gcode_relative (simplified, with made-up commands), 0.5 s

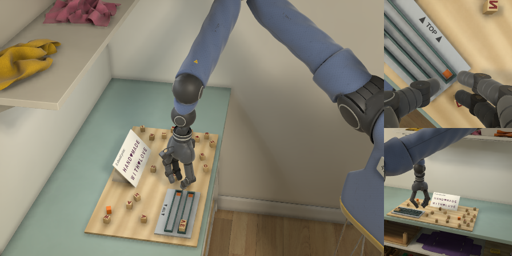R 533 -526 879, 4 -3 -100, 19 -98 4, 22, tips 0 -23 177, 15 22 178, -15 22 178. Base. Camera 1017 576 1920, -36 -74 -57, -90 43 1

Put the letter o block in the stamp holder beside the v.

G91 G1 X-23.0 Y-76.1 Z-10.6 A1.0 B0.6 C-9.9 S21.7
M100 (base) 0.0 0.1 0.0
